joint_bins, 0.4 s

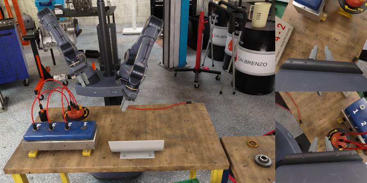R joints 33 5 54 126 -10 39 -37, 356 -84 225, 22 38 -90, 89 -46 2, 24. L joints 13 31 15 104 -6 36 -70, 498 146 132, 18 -41 -90, -94 -33 -4, 24. Torso joints 534. Base. Camera 1620 276 865, -87 -3 -49, -1 100 -5

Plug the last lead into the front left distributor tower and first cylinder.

37 186 102 110 40 176 245 56 122 104 97 150 82 140 132 56 128 128 128 128
